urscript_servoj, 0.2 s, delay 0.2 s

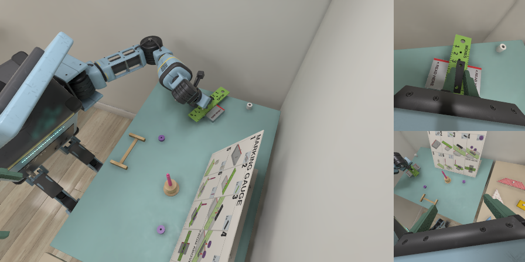R joints 145 39 -47 106 -76 103 34, 433 -144 381, 46 45 -76, 69 -72 0, 110. L joints 124 74 -85 108 -127 110 106, 492 550 67, 11 64 -76, 99 -16 1, 19. Torso joints 310. Base. Camera 831 -50 862, -30 46 -84, 84 55 0
servoj([2.5317, 0.6857, -0.8190, 1.8582, -1.3200, 1.7944, 0.5936]) # right
rq_move(0) # right
servoj([2.1659, 1.2933, -1.4867, 1.8860, -2.2103, 1.9121, 1.8574]) # left
rq_move(212) # left
set_torso([0.310])
set_base([0.000, 0.000, 0.0000])

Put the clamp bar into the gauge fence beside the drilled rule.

servoj([2.1476, 1.3001, -1.4929, 1.8897, -2.2207, 1.8958, 1.8695]) # left
rq_move(254) # left
